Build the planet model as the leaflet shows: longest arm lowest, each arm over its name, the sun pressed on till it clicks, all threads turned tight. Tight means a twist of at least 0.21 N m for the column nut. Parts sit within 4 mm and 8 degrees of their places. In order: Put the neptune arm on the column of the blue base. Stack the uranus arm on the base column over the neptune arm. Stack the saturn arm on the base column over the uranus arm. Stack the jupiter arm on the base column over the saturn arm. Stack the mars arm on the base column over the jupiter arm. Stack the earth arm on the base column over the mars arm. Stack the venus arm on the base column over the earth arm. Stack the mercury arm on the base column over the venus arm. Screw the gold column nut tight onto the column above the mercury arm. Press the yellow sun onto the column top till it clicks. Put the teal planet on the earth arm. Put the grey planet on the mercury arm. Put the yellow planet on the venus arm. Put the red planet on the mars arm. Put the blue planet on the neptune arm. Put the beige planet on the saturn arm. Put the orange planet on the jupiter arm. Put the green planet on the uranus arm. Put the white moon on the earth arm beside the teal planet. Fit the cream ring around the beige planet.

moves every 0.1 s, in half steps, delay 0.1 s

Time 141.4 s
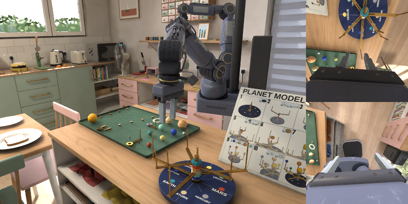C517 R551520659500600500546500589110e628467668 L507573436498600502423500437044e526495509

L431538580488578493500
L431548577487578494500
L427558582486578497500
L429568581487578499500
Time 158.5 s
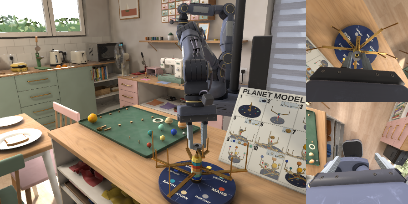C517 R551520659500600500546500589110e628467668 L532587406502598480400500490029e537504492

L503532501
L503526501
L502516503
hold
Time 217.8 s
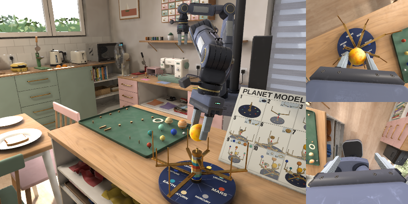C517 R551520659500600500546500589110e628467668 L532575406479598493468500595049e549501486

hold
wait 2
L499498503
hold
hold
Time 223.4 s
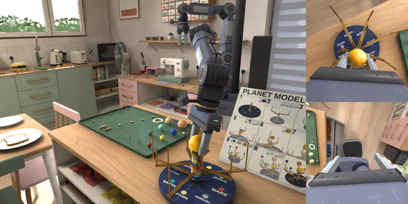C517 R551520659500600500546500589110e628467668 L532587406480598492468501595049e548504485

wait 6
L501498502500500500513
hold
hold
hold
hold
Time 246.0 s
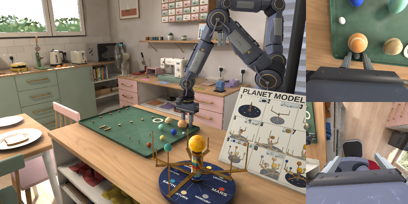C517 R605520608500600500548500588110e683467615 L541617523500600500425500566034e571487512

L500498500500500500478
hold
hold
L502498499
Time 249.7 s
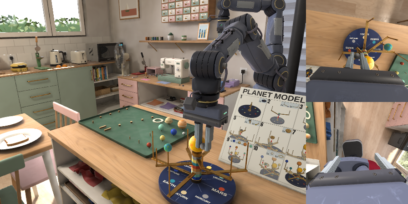C517 R605520608500600500548500588110e683467615 L534578392500600500425500566018e576499455

hold
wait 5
L501500502
L500504500
L500508500
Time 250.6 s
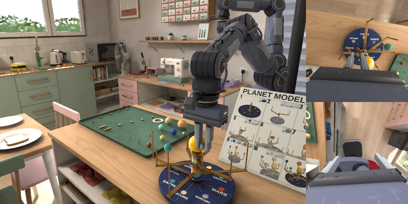C517 R605520608500600500548500588110e682467615 L533578392500600500425500566018e576499455

L501510502
L501510502
L503510501
L503510501
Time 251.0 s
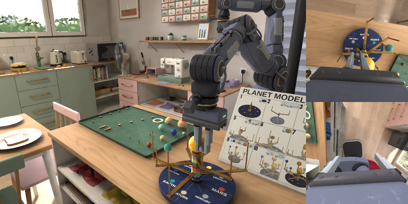C517 R605520608500600500548500588110e682467615 L533581392500600500425500566018e575500455

L504510502
L504510502
L503510501
L503510501
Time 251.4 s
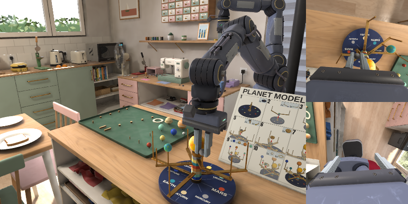C517 R605520608500600500548500588110e682467615 L533583393500600500425500566018e575501455

L501512502
L501508502
hold
hold
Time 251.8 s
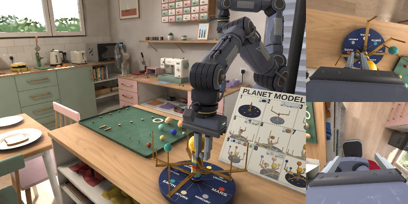C517 R605520608500600500548500588110e682467615 L533585393500600500425500566018e574501454

L503500501500500500510
hold
hold
hold
hold
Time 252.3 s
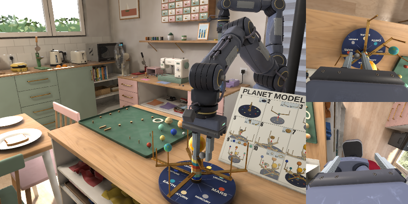C517 R605520608500600500548500588110e682467615 L533586393500600500425500566028e574502454

L503496501
hold
hold
hold
L503468501
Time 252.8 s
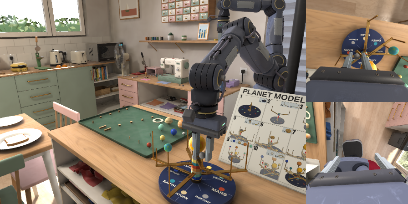C517 R605520608500600500548500588110e682467615 L533586392500600500425500566028e574502454

L502436503
L503410508
L505410518500498500500
L506430537500496500500
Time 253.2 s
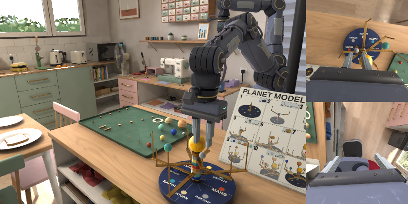C517 R605520608500600500548500588110e683467615 L533571394500600500425500566028e577496457

L505460562500494500510
L506500585500494500500
L505526605500492500500
L506544614500492500500
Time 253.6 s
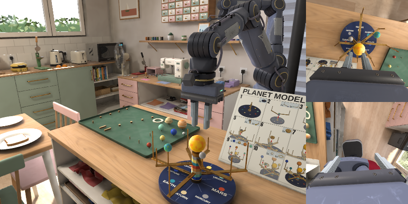C517 R605520608500600500548500588110e682467615 L534569410500600500422500563038e582485467

L505548615500492500500
L499548614502492499500
L492548614502490499500
L481550612500490500500
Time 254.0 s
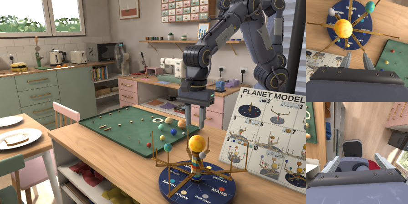C517 R605520608500600500548500588110e682467615 L533579433500600500418500558038e585479475

L473550612500490500500
L466548604500492500500
L458548603501492502500
L450548601501492502500
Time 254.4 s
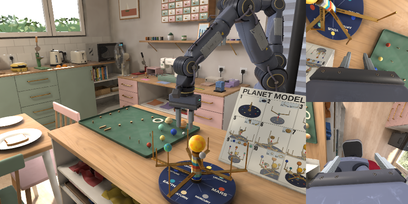C517 R605520608500600500548500588110e682467615 L525590455500600499415500552038e580481482

L444548600501492502500
L438550602500492500500
L441546595500492500500
L451538578501492502500
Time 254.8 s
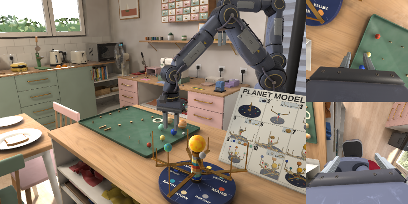C517 R605520608500600500548500588110e683467615 L513600475500600499412501547038e569488492

L466528557501494502500
L483514528
L493504512
hold
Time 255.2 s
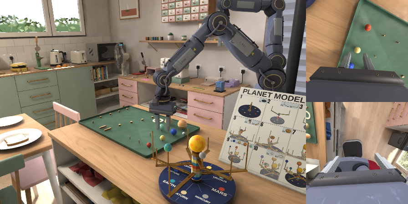C517 R605520608500600500548500588110e683467615 L508604483500600500410500545038e565493497

hold
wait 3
L503498498
hold
hold
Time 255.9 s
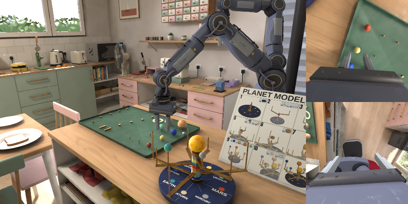C517 R605520608500600500548500588110e683467615 L508604483500600500411500545038e565492496

hold
L500522500
L499544498
L499556498
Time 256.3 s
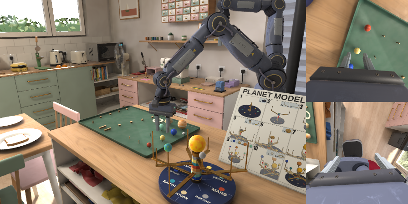C517 R605520608500600500548500588110e683467615 L508610482500600500411500545038e563495496

L500548500
L503530501
hold
hold
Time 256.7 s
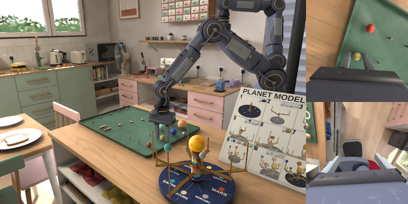C517 R605520608500600500548500588110e683467615 L507615482500600500411500545038e560499496

L503496501500500500479
hold
hold
hold
hold
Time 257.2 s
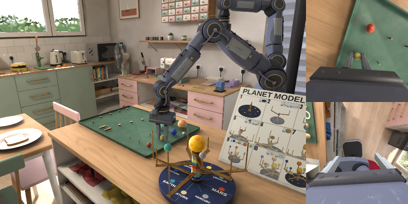C517 R605520608500600500548500588110e683467615 L507615482500600500411500545023e560499496

hold
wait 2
L502468499
L507436496500498500500
L522410486500490500500
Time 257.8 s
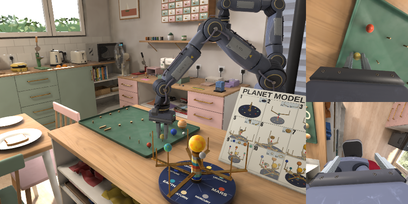C517 R605520608500600500548500588110e683467615 L508609482500600500410500544023e562495496

L540410473500482500500
L561422454500470500500
L580442439500462500500
L591456427500456500500
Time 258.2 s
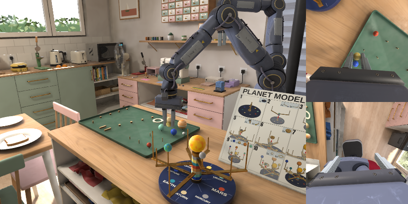C517 R605520608500600500548500588110e683467615 L519594473499600500403499526023e575483492

L593462419500452500500
L585466407501450497500
L570468400501450497500
L553468392500450500500
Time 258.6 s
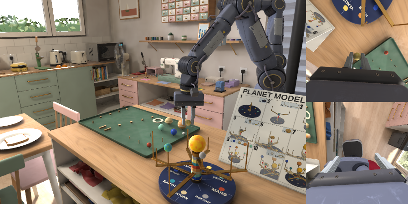C517 R605520608500600500548500588110e682467615 L536587455500600500400500492023e586476486

L542466383500448500500
L529464375500450500500
L522466375499452498500
L515472396498460501500
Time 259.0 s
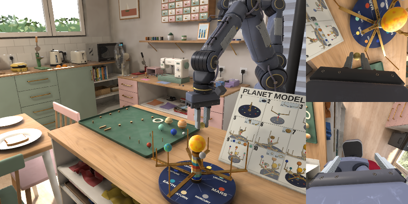C517 R605520608500600500548500588110e682467615 L542580431500600500409500457023e585478479

L513478422498468501500
L508488458500484500500
hold
hold
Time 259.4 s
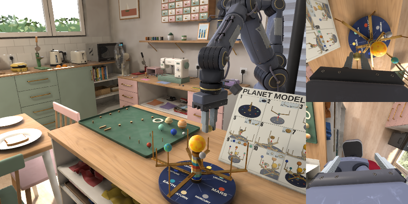C517 R605520608500600500548500588110e682467615 L544577420500600500417500445023e583480476

hold
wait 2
L504498502
hold
hold
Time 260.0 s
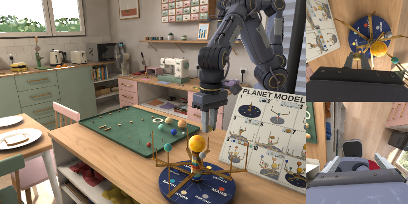C517 R605520608500600500548500588110e682467615 L544577420500600500417500445023e583480476

hold
L503500501
L503504501
L503508501
L502510499
L503512501
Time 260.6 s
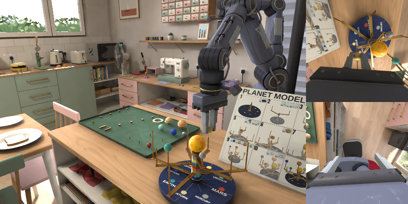C517 R605520608500600500548500588110e682467615 L544579420500600500417500445023e582481476

L503512501
L503510501
L503508501
L503510501
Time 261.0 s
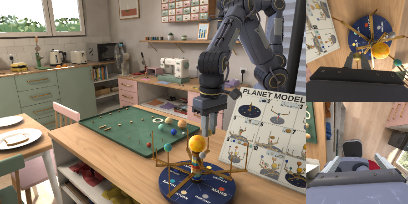C517 R605520608500600500548500588110e682467615 L544581420500600500417500445023e581482476

L504510499
L504510499
L503510501
L503510501
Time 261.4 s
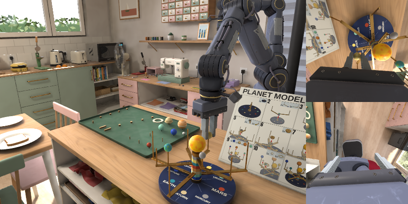C517 R605520608500600500548500588110e682467615 L544584420500600500417500445023e580483475

L503510501
hold
L503498501
hold
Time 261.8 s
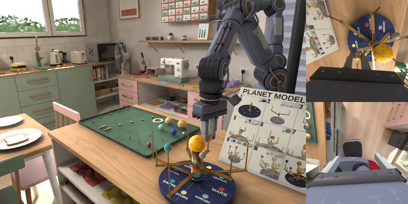C517 R605520608500600500548500588110e682467615 L544585420500600500417500445023e579483475

hold
hold
hold
hold
L503498501500500500510
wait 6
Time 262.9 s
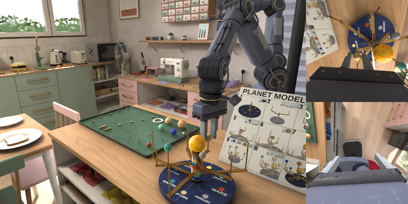C517 R605520608500600500548500588110e682467615 L544585420500600500417500445033e579483475

hold
L501472502
L498446504
L489430512
L479440526
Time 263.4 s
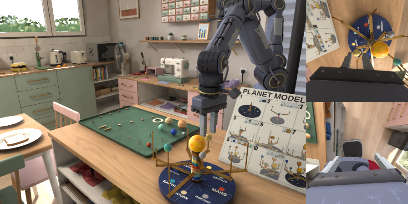C517 R605520608500600500548500588110e682467615 L543577421500600500417500445033e583480477

L461466543
L444494557500500500503
L430520568
L420536575
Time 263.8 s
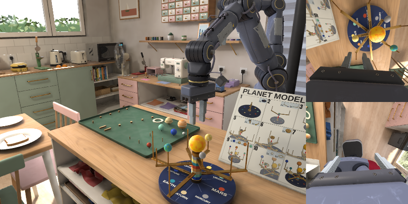C517 R605520608500600500548500588110e682467615 L532574431500600500417500445033e581480481

L418544579
L421546579
L421546579
L421544579
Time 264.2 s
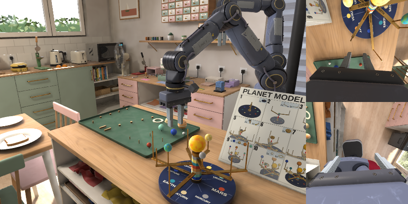C517 R605520608500600500548500588110e682467615 L514584447501600500417501445036e570488488

L418544579
L421544577
L430552568
L444558557
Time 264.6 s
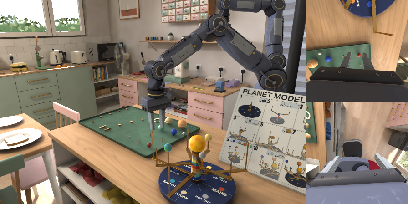C517 R605520608500600500548500588110e683467615 L498594463501600500416501445036e560499495

L467560534
L487550516
L498532504
hold
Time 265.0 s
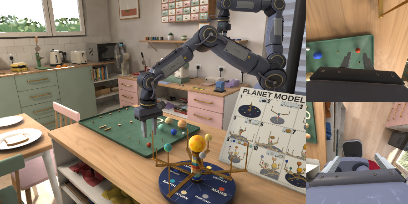C517 R605520608500600500548500588110e683467615 L493604468501600500417501445036e555507497

L503498501
hold
hold
hold
L499520498
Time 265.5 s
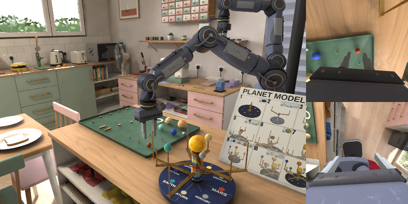C517 R605520608500600500548500588110e683467615 L493604468500600500417500445036e555507497

L496544498
L499556498
L500548500
L503528501
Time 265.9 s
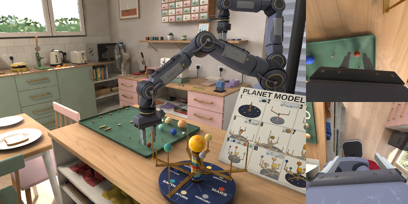C517 R605520608500600500548500588110e683467615 L492614467500600500416500445036e552513496

L503510501
L503498501
L503498501498500501478
hold
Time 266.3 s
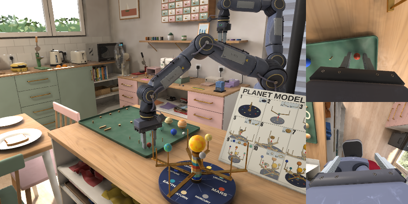C517 R605520608500600500548500588110e683467615 L492616467500600500417500445036e552514496

hold
hold
hold
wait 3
L502466499
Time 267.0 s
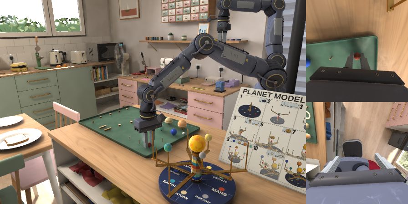C517 R605520608500600500548500588110e683467615 L492616467500600499417500445020e552514496

L505434497
L514404486
L526398471
L542400451
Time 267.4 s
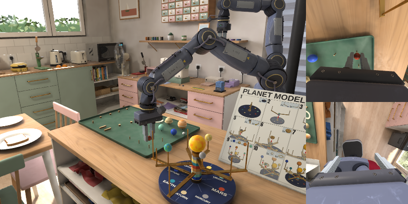C517 R605520608500600500548500588110e683467615 L494602465499600499416499445020e557504496

L554408433
L563422422
L569424413
L571430412
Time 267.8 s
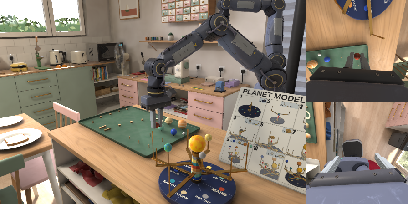C517 R605520608500600500548500588110e683467615 L505584451499600499417499445020e567491489

L571434412
L573442408
L574452405
L575464404
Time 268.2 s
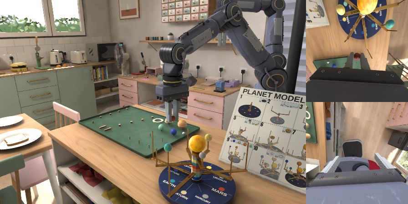C517 R605520608500600500548500588110e683467615 L519572433500600500417499445020e575485480

L577472403
L579484402
L581492395
L583502394
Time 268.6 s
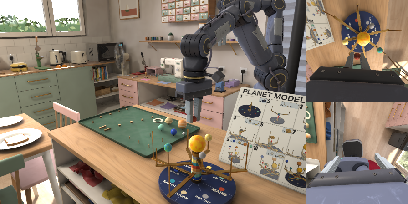C517 R605520608500600500548500588110e682467615 L534567413500600500417500445020e579485471

L581508398
L571518412
L557528431
L538542456
